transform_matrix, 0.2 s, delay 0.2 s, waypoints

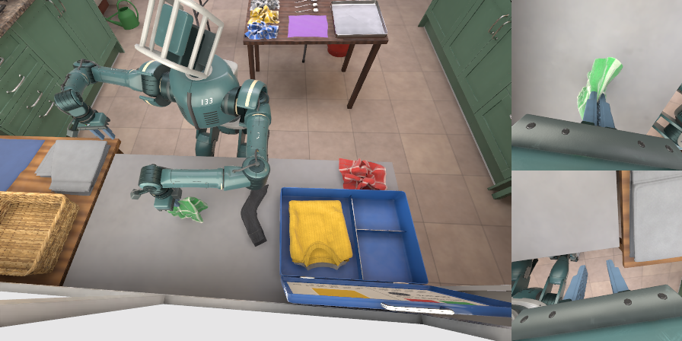R 301 -361 961, 0 0 -100, 33 -94 0, 36. L 473 52 939, 0 -1 -100, -95 -31 0, 2. Base. Camera 638 452 1725, -42 -18 -89, -31 95 -5
right matrix: 0.942 0.334 0.001 0.301 0.334 -0.942 -0.003 -0.361 0.000 0.003 -1.000 0.961; gripper: 0.036
left matrix: 0.306 -0.952 0.005 0.473 -0.952 -0.306 -0.008 0.052 0.009 -0.002 -1.000 0.939; gripper: 0.002
base: 0.000 0.000 0.000

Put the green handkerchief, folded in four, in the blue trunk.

right matrix: 0.943 0.334 0.004 0.301 0.334 -0.943 0.001 -0.360 0.004 0.001 -1.000 0.960
left matrix: 0.205 -0.979 0.004 0.497 -0.979 -0.205 -0.008 0.095 0.008 -0.002 -1.000 0.972; gripper: 0.000
base: 0.000 0.001 0.001
